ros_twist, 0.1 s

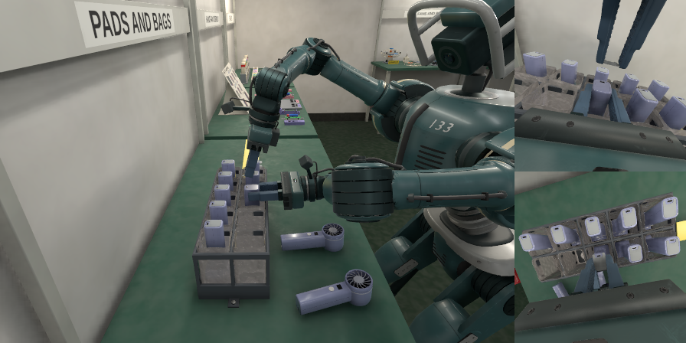R 517 -30 1020, 26 -3 -97, -8 -100 1, 22. L 511 -25 957, 99 -9 -8, -9 -100 0, 29. Base. Camera 541 641 1351, -6 -89 -45, -100 7 -2

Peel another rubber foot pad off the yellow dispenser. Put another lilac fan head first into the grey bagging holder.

right_twist: {linear: {x: -0.002, y: 0.003, z: 0.001}, angular: {x: 0.00, y: 0.00, z: 0.00}}
right_gripper: {position: 0.015}
left_twist: {linear: {x: 0.000, y: 0.000, z: 0.000}, angular: {x: 0.00, y: 0.00, z: 0.00}}
left_gripper: {position: 0.020}
cmd_vel: {linear: {x: 0.000, y: 0.000}, angular: {z: 0.00}}
